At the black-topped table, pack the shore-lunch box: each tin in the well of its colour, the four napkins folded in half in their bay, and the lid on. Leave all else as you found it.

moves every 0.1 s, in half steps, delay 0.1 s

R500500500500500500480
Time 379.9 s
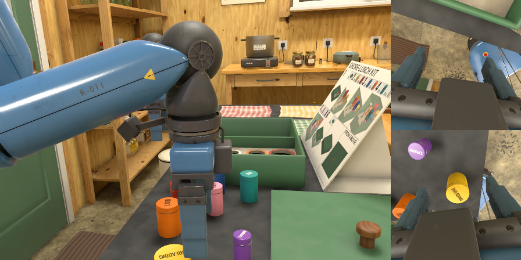C515 R497565347500600500491500400094e423519320 L472565467500600500491500400094e408529424

R491504501
R480510502
R469524505
R458538508
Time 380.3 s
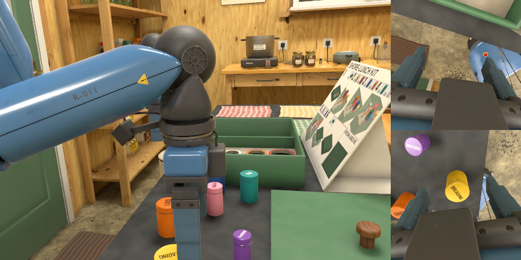C515 R494567348500600500491500400092e421521319 L472565467500600500491500400094e408529424

R460546506
R474552504
R487548502
R496534501
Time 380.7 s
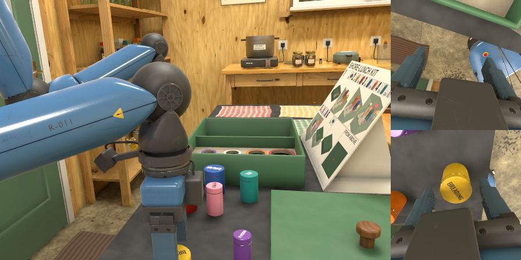C515 R487578349500600500491500400074e414524318 L472565467500600500491500400094e408529424

R500518500
hold
R500500500
hold
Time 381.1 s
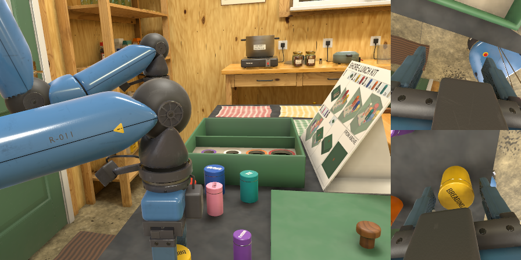C515 R487581349500600500491500400074e413524318 L472565467500600500491500400094e408529424

R500500500500500500494
hold
hold
hold
R498498499500500500494
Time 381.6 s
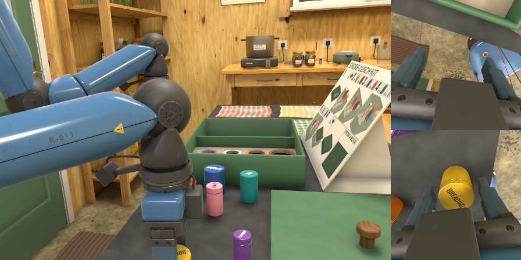C515 R487581349500600500491500400068e413524318 L472565467500600500491500400094e408529424

hold
R500500500500500500494
R500500500
R500500500500500500494
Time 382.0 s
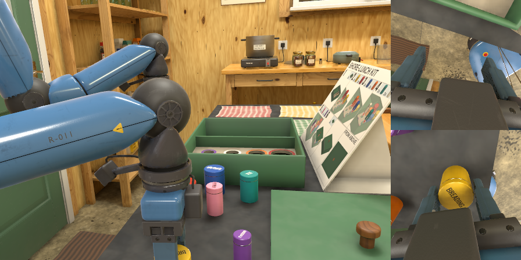C515 R487581349500600500491500400056e413524318 L472565467500600500491500400094e408529424

hold
R498500499500500500494
hold
hold
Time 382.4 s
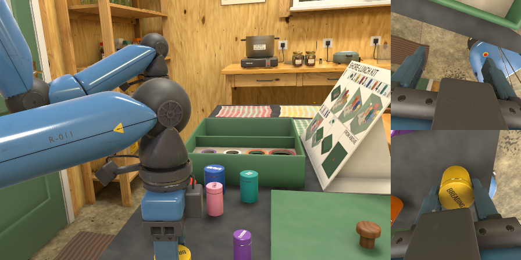C515 R487581349500600500491500400052e413524318 L472565467500600500491500400094e408529424

R500500500
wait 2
R500484500
R500466500
R500446500
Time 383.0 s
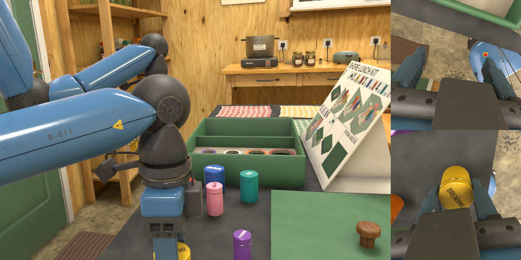C515 R487579349500600500491500400051e413524318 L472565467500600500491500400094e408529424

R500438500
R500450500
R500468500
R500484500
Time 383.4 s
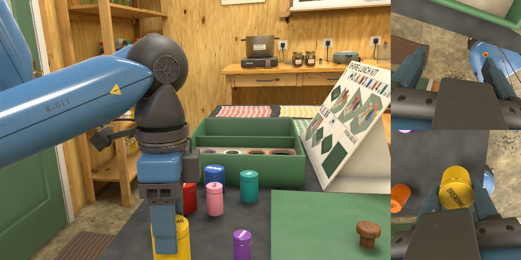C515 R487569349500600500491500400051e414524318 L472565467500600500491500400094e408529424

hold
hold
R500498500 L498498499
R500488500e500488500 L498488499e500490500
R500472500e500472500 L500472500e500472500
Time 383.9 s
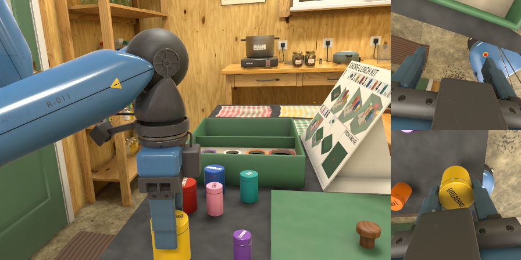C515 R487567349500600500491500400051e415524318 L472565467500600500491500400094e408529424

R500460500e500460500 L500460500e500460500
R498458499e500458500 L500458500e500458500
R498466499e500464500 L498466499e500464500
R500482500e500480500 L500482500e500480500
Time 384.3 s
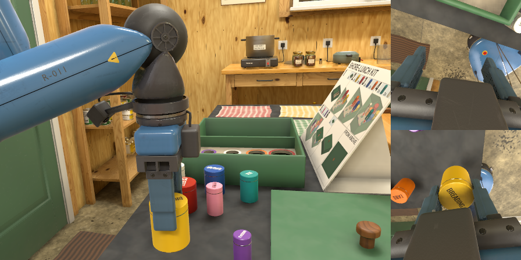C515 R487560349500600500491500400051e415516318 L472559467500600500491500400094e408522424

hold
hold
hold
hold
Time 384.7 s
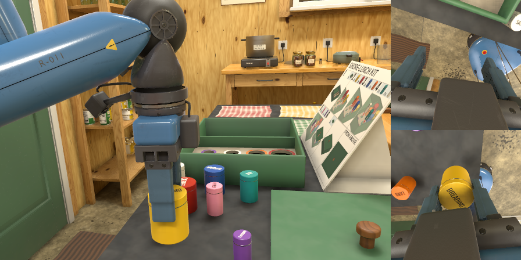C515 R487557349500600500491500400051e415514318 L472555467500600500491500400094e408519424

hold
R498498499 B500502500
B501506499
B502512499
B503518498
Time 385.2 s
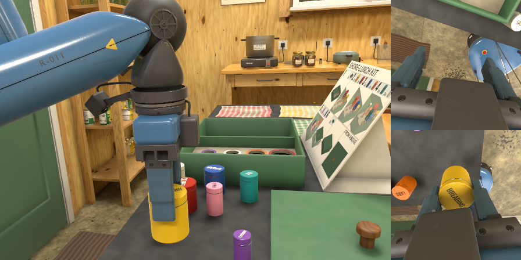C515 R487557349500600500491500400051e415514319 L472555467500600500491500400094e408519425

B504523498
B504528497
B505534497
B506538497
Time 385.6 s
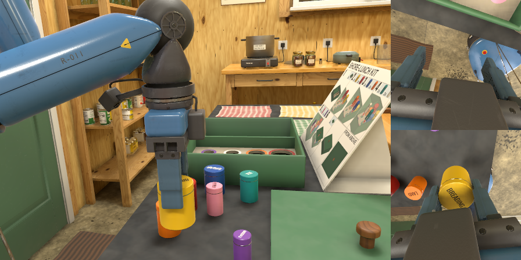C515 R489557357500600500490500400051e417514328 L475555475500600500490500400094e411519434

B507542496
B507546495
B507550495
B508553495
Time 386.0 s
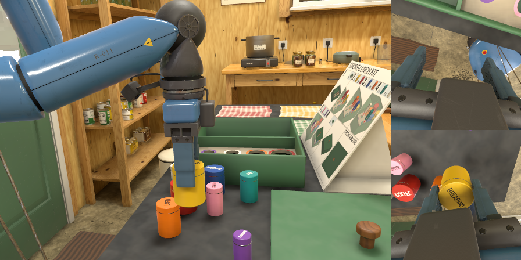C515 R494557375500600500489500401051e421514346 L481555493500600500489500401094e417519452

B509556495
B509558495
B509560494
B510561494
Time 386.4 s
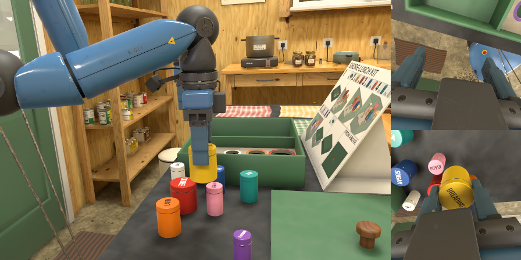C515 R500557397500600500488500401051e427514369 L489555516500600500487500401094e424519475

B510562494
B510563494
B510563494
B510562494
